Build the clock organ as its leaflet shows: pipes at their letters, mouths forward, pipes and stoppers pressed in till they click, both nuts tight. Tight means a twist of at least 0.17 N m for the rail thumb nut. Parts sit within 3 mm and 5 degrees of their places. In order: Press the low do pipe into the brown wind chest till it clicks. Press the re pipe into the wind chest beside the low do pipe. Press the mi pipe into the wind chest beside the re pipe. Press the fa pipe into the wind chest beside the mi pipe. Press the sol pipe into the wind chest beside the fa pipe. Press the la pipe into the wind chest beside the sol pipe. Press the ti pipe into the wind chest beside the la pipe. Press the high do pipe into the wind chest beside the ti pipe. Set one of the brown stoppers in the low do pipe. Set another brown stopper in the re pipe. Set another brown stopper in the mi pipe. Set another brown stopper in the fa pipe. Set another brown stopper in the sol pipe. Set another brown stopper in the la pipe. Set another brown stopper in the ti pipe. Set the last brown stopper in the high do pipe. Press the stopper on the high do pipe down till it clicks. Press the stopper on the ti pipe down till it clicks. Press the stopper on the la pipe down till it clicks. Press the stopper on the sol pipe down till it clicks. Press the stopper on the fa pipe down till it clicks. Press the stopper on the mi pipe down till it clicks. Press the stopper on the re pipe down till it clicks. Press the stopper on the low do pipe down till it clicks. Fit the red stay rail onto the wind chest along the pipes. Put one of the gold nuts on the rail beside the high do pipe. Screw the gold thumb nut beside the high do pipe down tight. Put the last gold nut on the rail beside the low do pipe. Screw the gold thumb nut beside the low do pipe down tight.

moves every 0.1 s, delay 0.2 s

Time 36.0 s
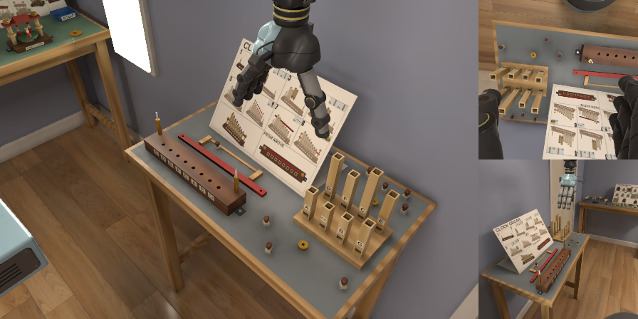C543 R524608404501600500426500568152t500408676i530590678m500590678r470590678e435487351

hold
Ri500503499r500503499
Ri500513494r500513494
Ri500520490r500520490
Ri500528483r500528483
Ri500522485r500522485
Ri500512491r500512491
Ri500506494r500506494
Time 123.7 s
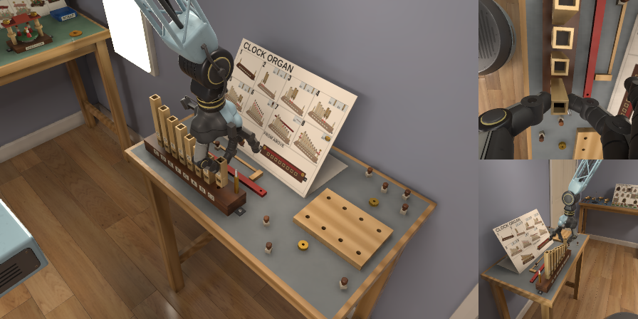C543 R490660422506600505570492571015t500481675i530597676m500519677r470596676e438495378

R496502503
R499503501
R500503500
R500504500
R500505500
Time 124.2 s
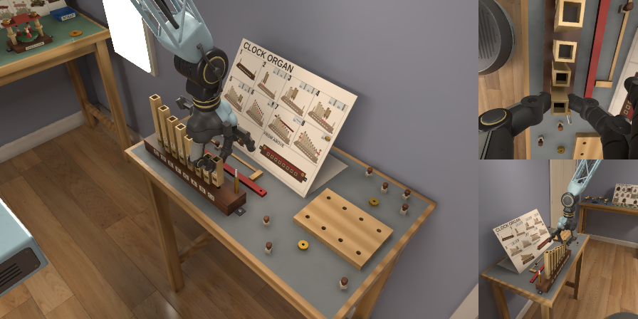C543 R488662424506600505570492571015t500481675i530597676m500519677r470596676e438495380

R500506500
R500507500
R500509500
R500510500
R500511500
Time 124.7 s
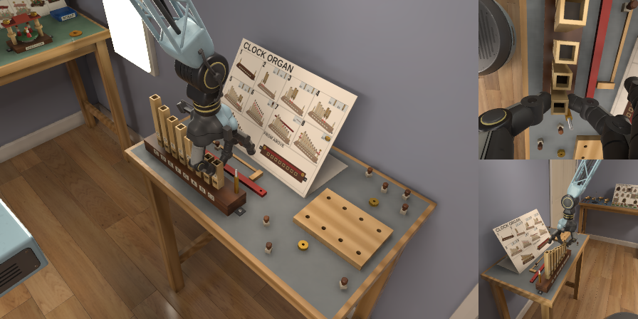C543 R488665424506600505570492571015t500481675i530597676m500519677r470596676e440497381

R499511499t500531484m500450468r500499501
R499513500t500532483m500451469
R500513500
hold
R500507500
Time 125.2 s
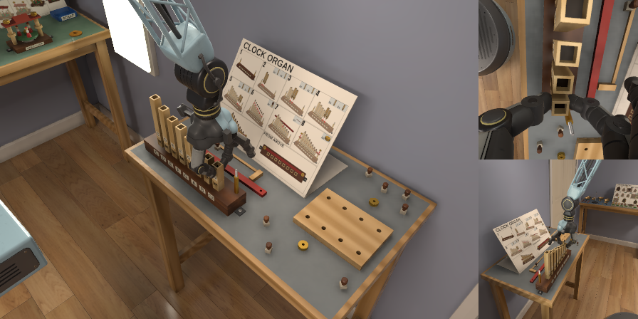C543 R488666424507600505570491571014t500482674i530597676m500519676r470595676e441498382

R500502500
R500498500
R500496500
R499496500
hold
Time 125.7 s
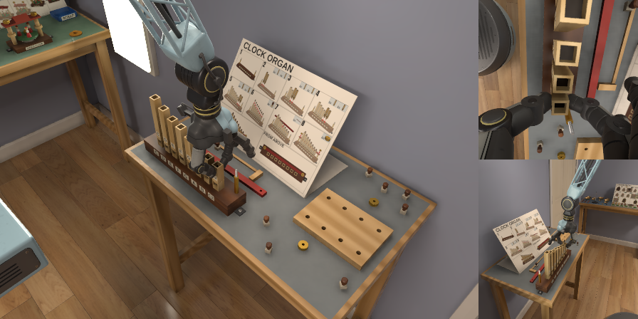C543 R488666424506600505570492571015t500481674i530597676m500519677r470595677e440498382

hold
Rt500517493m500473488
R500498499t500499500m500499500
Rm500500501
R500496500m500500499
R499487500t500500499m500499499
R500476499500499500500t500499500m500500499
R506466491500496500500t500497499m500502499
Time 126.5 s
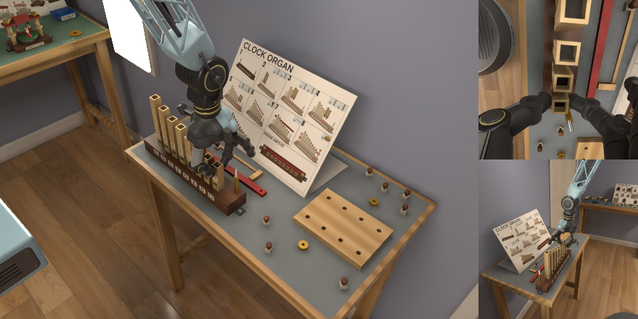C543 R488665424506600505570492571020t500479675i530597676m500522678r470595677e439496381

R513465482500494500500t500496500i500503498r500504498
R522475471500492501500t500496501i500515491m500503501r500516491
R527491464500491501500t500496501i500517490m500502501r500520488
R530510461500490501500t500497501i500516490r500520487
R528523462500489501500i500514489m500501500r500515489
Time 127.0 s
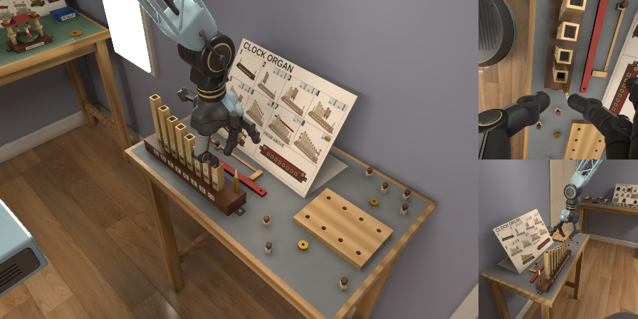C543 R494650415506600506562492578026t500476675i530605671m500524677r470604672e436490367

R526532464500489500500t500498501i500511491r500510492
R525535466500490500500r500506495
R524536467500490500500
R523535468500491500500i500502498
R522534470500493499500r500501499
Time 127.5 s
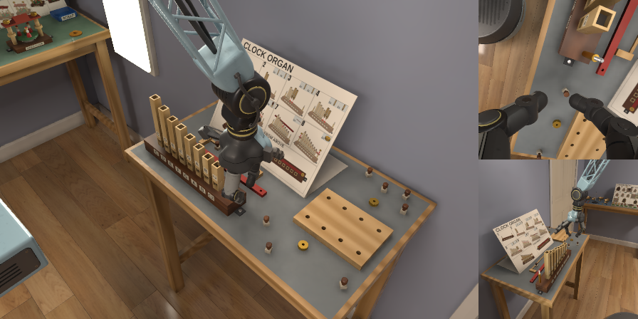C543 R508664396503600506547493588030t500473676i530623658m500525678r470623658e455500358

R520531473500496499500
R516525478
R512518483500499500500
R506510491
hold
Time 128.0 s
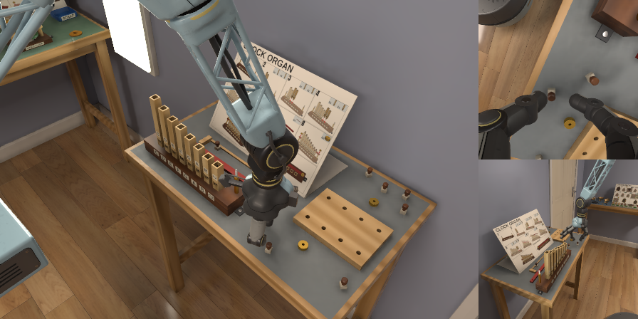C543 R519680382503600507538493592030t500472676i530624657m500526678r470624657e468511350

hold
hold
R500506500t500502500m500499500
R500512500t500505500m500496500
R500514500t500505500
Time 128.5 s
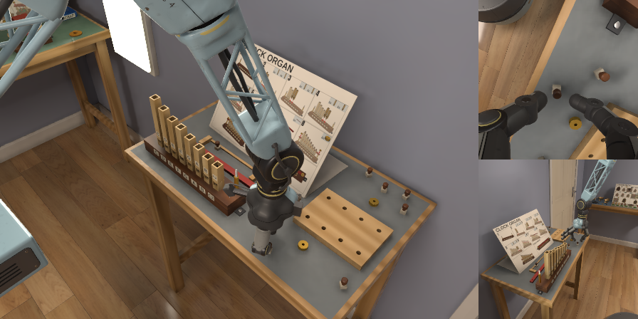C543 R520682381503600507538493592030t500472676i530625657m500526678r470625657e469512350

R500511500t500505500m500496500
Rt500505500m500496500
Rt500505500m500496500
Rt500505500m500496500
Rt500505500m500496500
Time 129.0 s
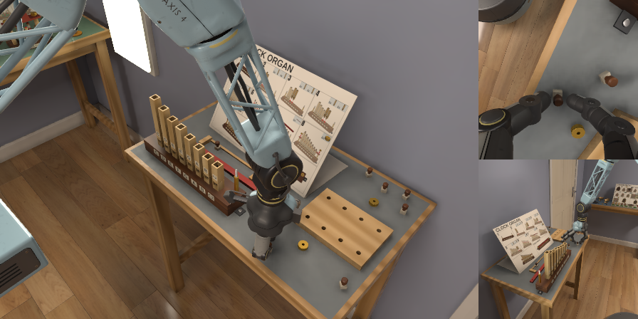C543 R520687381502600507538493592018t500479676i530625657m500520678r470625657e472515351

Rt500504500m500496500
R500499500t500501500m500499500
R500491500t500501499i500497503m500497499r500497503
R499482501i500496504r500495505
R494472507500501500500t500503499i500495505m500496499r500494505
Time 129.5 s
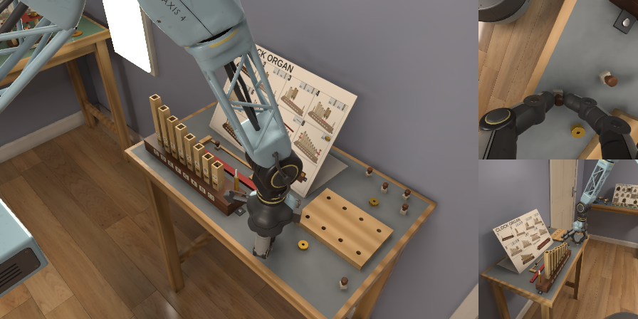C543 R520686381502600507538493592012t500483676i530625657m500518678r470624657e471514351

R487467515500502500500i500494505r500497502
R479465525499503500500i500497502
R474466531499504500500
R471468535500504500500i500498501r500504496
R470469535500505500500
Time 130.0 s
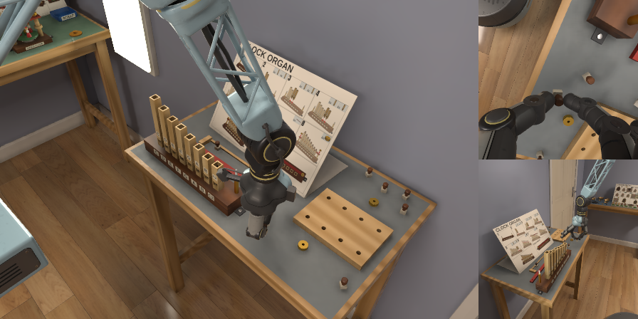C543 R513671388503600506541493591011t500483676i530618663m500517678r470615665e457502356

R469471535500505501500
R469474537500505501500
R468477538500505501500
R468479539500506500500
R466481540500506500500
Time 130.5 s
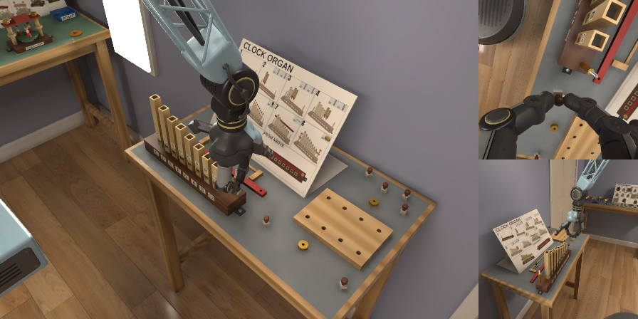C543 R497656407504600506549493587011t500483676i530616664m500517678r470614666e440492365

R465483540500505501500
R466483540500505501500
R467483540500506500500
R466483540500506500500
R466483540500505500500
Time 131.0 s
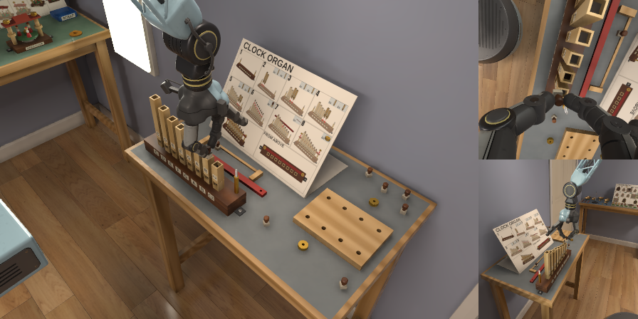C543 R480646428504600505558493581011t500483676i530616664m500517678r470614666e425487374

R466483540501504501500
R466483540501504501500
R466484540500504500500
R466484540500503500500
R467486539500502500500
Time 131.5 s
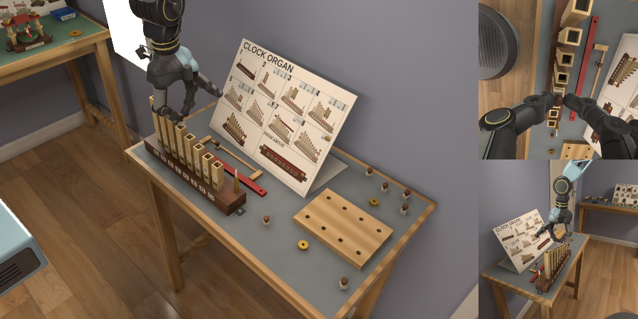C543 R462637448505600505565493576011t500483676i530616664m500517678r470614666e414485380

R470489535
R476496529e497503510
R483502521
R492504510
hold
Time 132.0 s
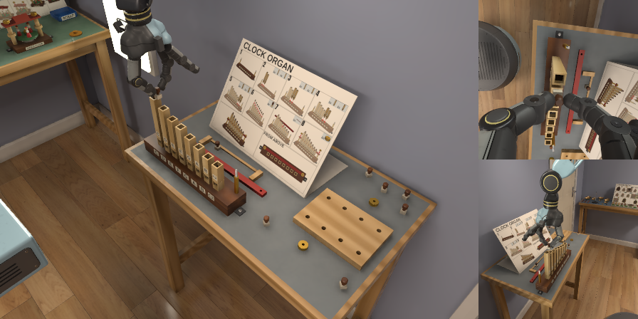C543 R447632466505600505567493574011t500483676i530616664m500517678r470614666e410486386

hold
hold
R500500500
hold
R500500499502501499500
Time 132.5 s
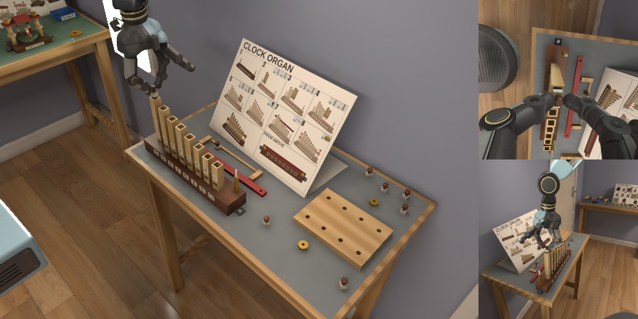C543 R446633468505600505567493574011t500483676i530616664m500517678r470614666e410486386

R501502498505503498500
R500503498505503498500
R500503499
R500505500
R501506500
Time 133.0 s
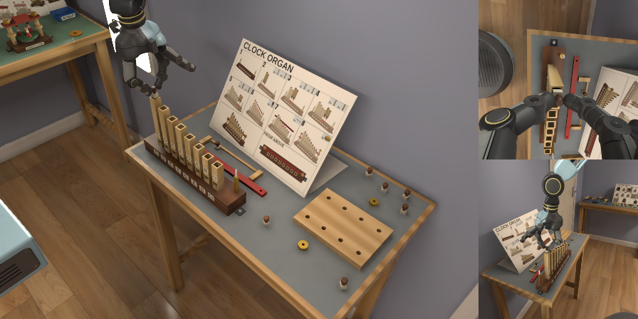C543 R446634468508599510569488571011t500483676i530616664m500517678r470614666e408485385

R500506499
R500507500
R500506500
R501503500500500499500
hold
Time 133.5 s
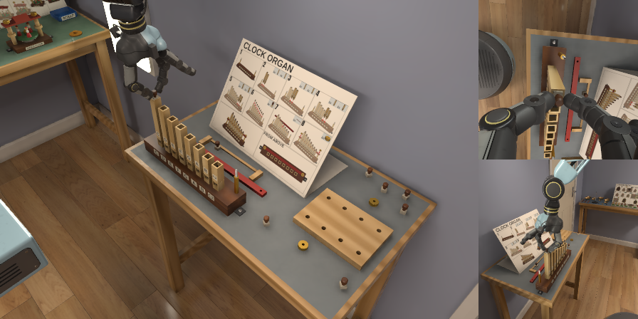C543 R446638468507599510569488572010t500483676i530616664m500517678r470614666e410487387

hold
hold
R500500500t500501500m500498499r500503498
Rt500501500m500500501r500501500
Rt500499500m500501500
Rt500499500m500501500
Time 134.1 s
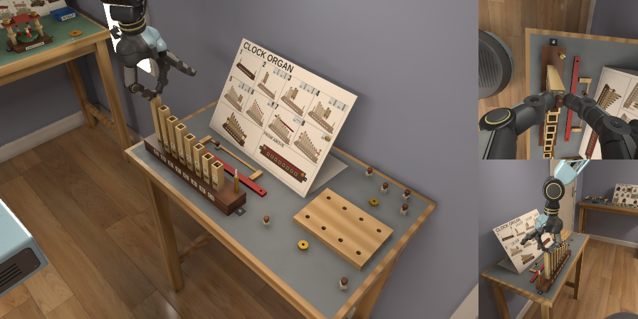C543 R446638468508599510569487572011t500483676i530616664m500517678r470614666e409486387

Rt500498500
Rt500498500m500502500
Rt500494500i500501500m500505500
Rt500491500i500504497m500508500r500505496
Ri500506495r500508494
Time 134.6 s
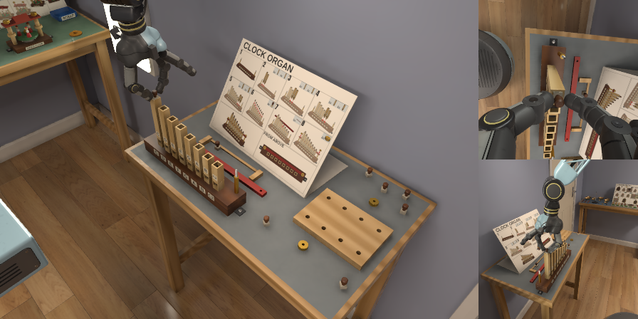C543 R446638468508599510569487572015t500481676i530616664m500519679r470614666e409487387

Ri500506495m500503500r500508493
Ri500505496r500506495
Rr500504497
Ri500501499
hold
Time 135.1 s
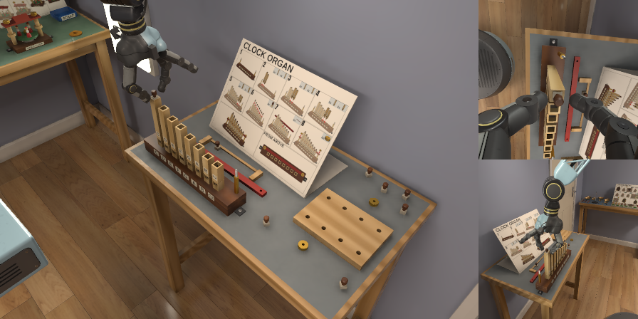C543 R446638468508599510569487572030t500473676i530624658m500526679r470623658e409487387

R500493499r500501499
R501481499
R508479492500501500500
R521490481500503501500
R533503471500505501500
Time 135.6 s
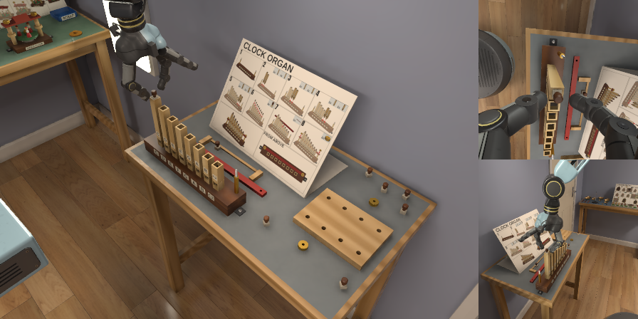C543 R446633467508599510569487571030t500473676i530624657m500525679r470623659e407484383

R539510466499507501500
R539513464499508500500
R539515464499508500500
R539514465499509500500
R539513465499510501500
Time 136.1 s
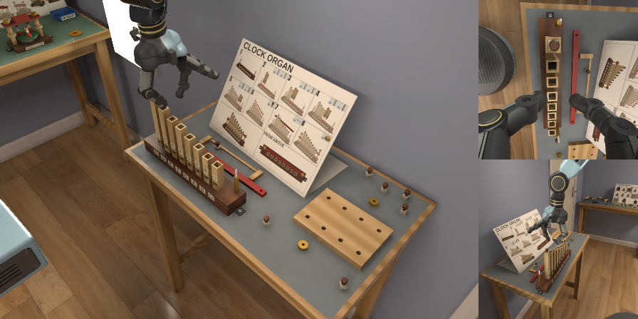C543 R463636452508599508576488564030t500473676i530624657m500525679r470623659e414485379

R539514465499510501500
R539515464499510500500
R539515465499510500500
R538516465499510500500
R538519466499509500500
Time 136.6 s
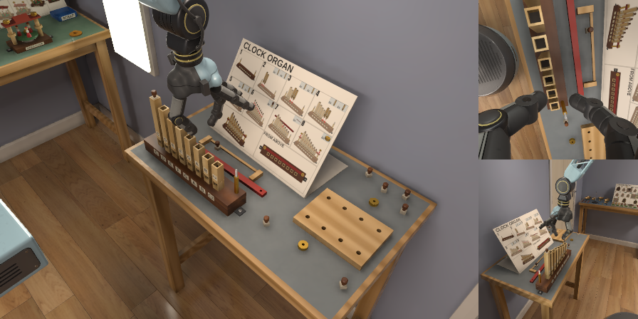C543 R484643433508600506586490549030t500473676i530624657m500525679r470623659e425488377

R536524467499509500500
R533529469499509500500
R531533471500508500500
R530537473500508500500
R527540475500507500500
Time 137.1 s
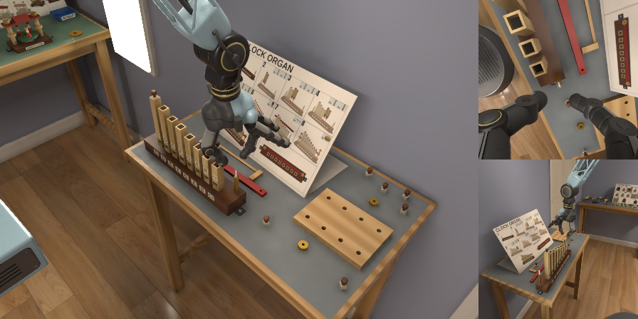C543 R502655416507600503594492535030t500473676i530624657m500525679r470623659e440496377

R524541478499505500500
R521539480499503500500
R519533483
R515526486
R509517491
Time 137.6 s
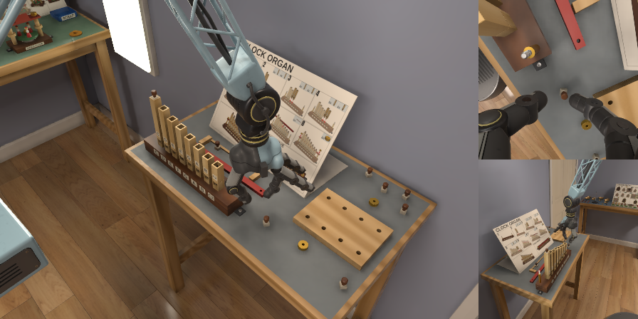C543 R516676404506600501596494526030t500473676i530624657m500525679r470623659e458510378

hold
hold
R500499500
hold
hold
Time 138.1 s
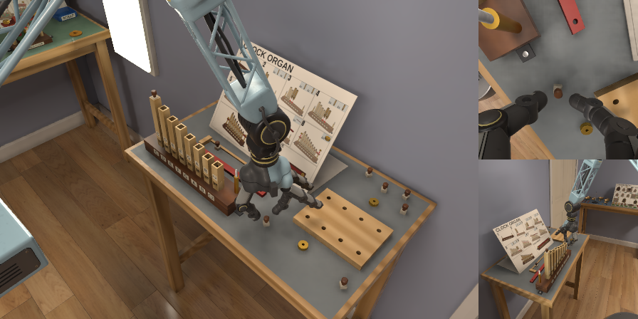C543 R519682401507600502596493526030t500473676i530624657m500525679r470623659e462513378

R500506501t500503500m500497500
R501512501t500506500m500494500
R501514501m500494500
R500511500t500506500m500494500
R499506500t500506500m500494500
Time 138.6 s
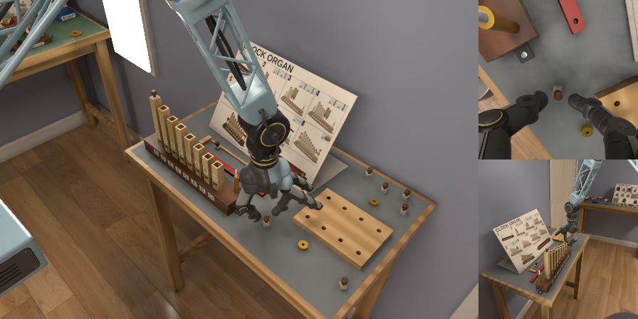C543 R520685401507600502596493526023t500476676i530624657m500522679r470623659e464515379

Rt500506500m500494500
Rt500503499m500498499
Rt500502499i500498502m500496498r500500499
Ri500495504r500499501
R500498500t500503499i500494505m500495498r500498501
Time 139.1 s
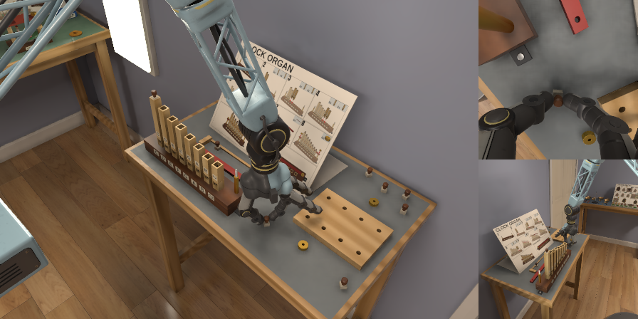C543 R519687401507600502596493526011t500482676i530624657m500516679r470623659e465517379

R500490500m500495499
R499479501i500496503r500499500
R495466505500498500500m500496499r500496503
R489458510500496500500
R483452516500493500500
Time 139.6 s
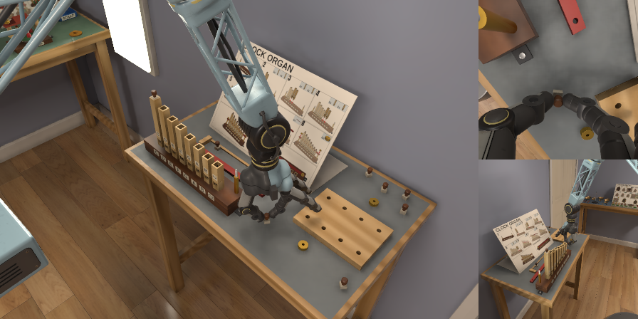C543 R519681402507600502596493526010t500482676i530618663m500515678r470619661e460511378

R479451519500491500500
R476451521500490501500
R475453523500489501500
R472457526500489501500
R468462529500488501500
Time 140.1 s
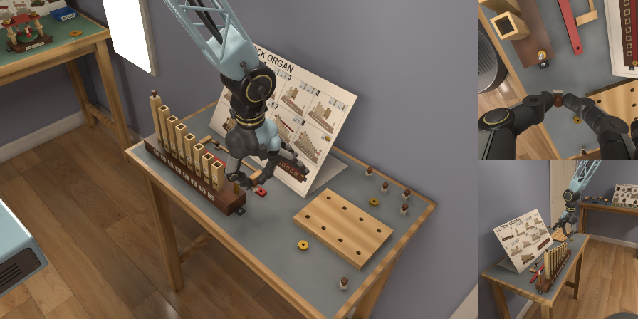C543 R509657411507600503592492540010t500482676i530616663m500516678r470616664e441495374

R464470533500488501500
R461477536500488501500
R458485537500488500500e480492502
R457489538500488500500
R457492538500489501500
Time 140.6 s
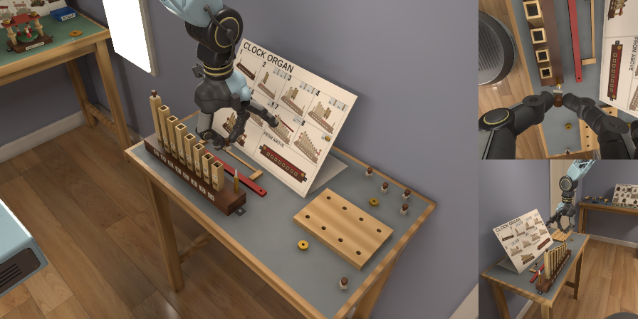C543 R491640427506600504581493558010t500482676i530616663m500516678r470616664e426487373

R457493539500489501500
R457493540500490501500
R457493539500491500500
R459494537500494500500
R461497535500496501500
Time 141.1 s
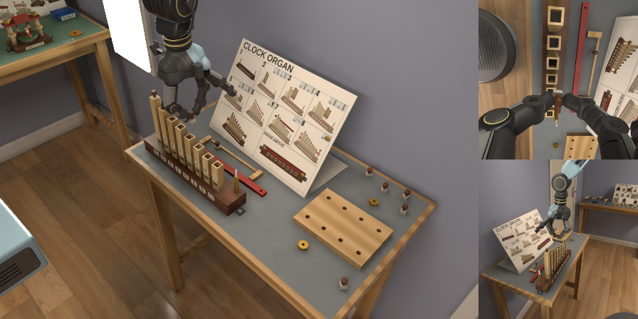C543 R468636447505600505568493573010t500482676i530616663m500516678r470616664e418486378

R470503528
R479508519
R489506509501500500500
R496502503
hold
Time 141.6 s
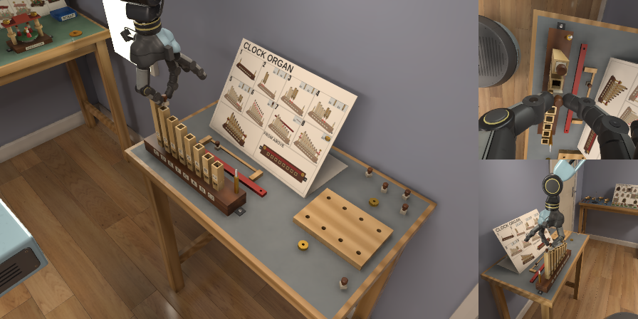C543 R452637462504600505564494576010t500482676i530616663m500516678r470616664e414487385

hold
R500503499500501499500
R500504499500502498500
R500505499500502499500
R500504500
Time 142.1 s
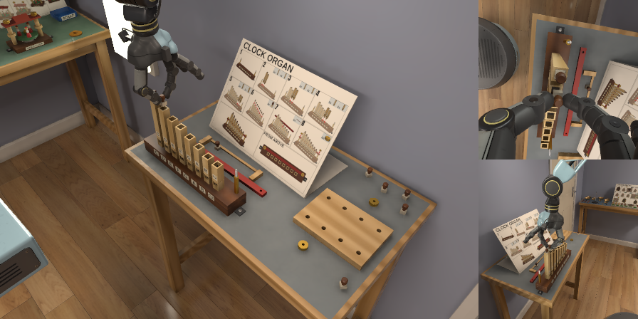C543 R452638462506600505565492576010t500482676i530616663m500516678r470616664e414487385

R500505499
R500506499
R500507500
R500506500
R500503500
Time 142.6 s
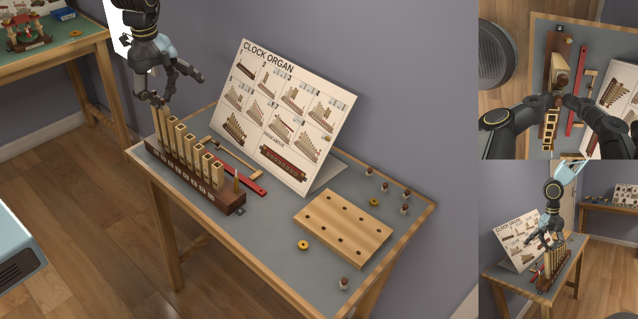C543 R452641462506600505566492575010t500482676i530616663m500516678r470616664e415488387

R500501500
hold
hold
Rt500502499i500499501m500497499
Rt500501500i500499500m500499500
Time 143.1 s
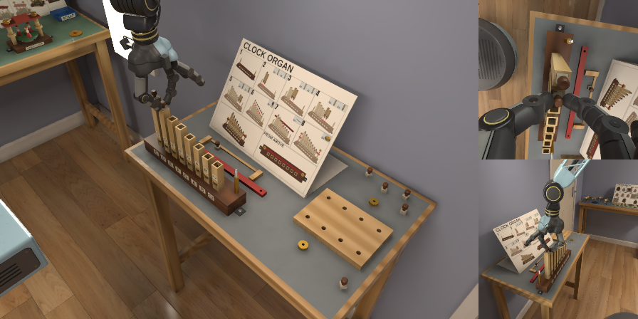C543 R452642462506600505566492575010t500482676i530616663m500516678r470616664e415488387

Rt500499500i500501500m500501500
Ri500501499
Rt500499500m500501500
Rt500498500i500498501m500501500
Rt500497500i500499500m500503500
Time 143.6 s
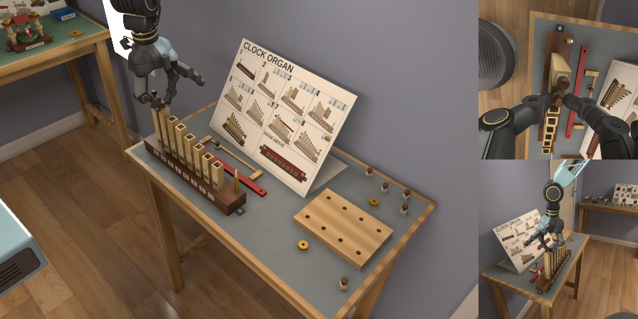C543 R452642462506600505566492575013t500481676i530615665m500517679r470616664e415488387

Rt500493500i500500499m500507500r500503498
Rt500492500i500510492m500508500r500506496
Rt500494500i500515488r500507495
Rr500505496
Ri500509493r500503497
